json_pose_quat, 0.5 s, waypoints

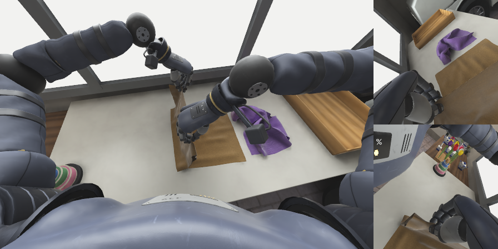R 283 -2 190, 0 -1 -100, -19 98 -1, 0, tips 15 44 124, 20 58 125, 4 54 127, -13 50 121, -28 52 109. L 501 43 190, 0 1 -100, -23 97 1, 0, tips 15 -37 124, 21 -51 126, 3 -49 127, -13 -47 122, -28 -49 109. Base. Head 3 58. Camera 119 4 533, 53 3 -85, 6 -100 0
{"right": {"position": [0.283, -0.002, 0.190], "rotation": [0.001, -0.095, 0.995, -0.006], "gripper": 0.000, "thumb": [0.015, 0.044, 0.124], "index": [0.020, 0.058, 0.125], "middle": [0.004, 0.054, 0.127], "ring": [-0.013, 0.050, 0.121], "little": [-0.028, 0.052, 0.109]}, "left": {"position": [0.501, 0.043, 0.190], "rotation": [0.001, -0.115, 0.993, 0.007], "gripper": 0.000, "thumb": [0.015, -0.037, 0.124], "index": [0.021, -0.051, 0.126], "middle": [0.003, -0.049, 0.127], "ring": [-0.013, -0.047, 0.122], "little": [-0.028, -0.049, 0.109]}, "base": [0.000, 0.000, 0.000], "head": [0.059, 1.013]}

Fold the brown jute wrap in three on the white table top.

{"right": {"position": [0.290, -0.043, 0.236], "rotation": [0.001, -0.100, 0.995, -0.006], "thumb": [0.018, 0.072, 0.111], "index": [0.020, 0.044, 0.119], "middle": [0.005, 0.044, 0.121], "ring": [-0.013, 0.049, 0.121]}, "left": {"position": [0.509, 0.003, 0.237], "rotation": [0.002, -0.115, 0.993, 0.006], "thumb": [0.019, -0.064, 0.112], "index": [0.019, -0.035, 0.118], "middle": [0.005, -0.038, 0.121]}}
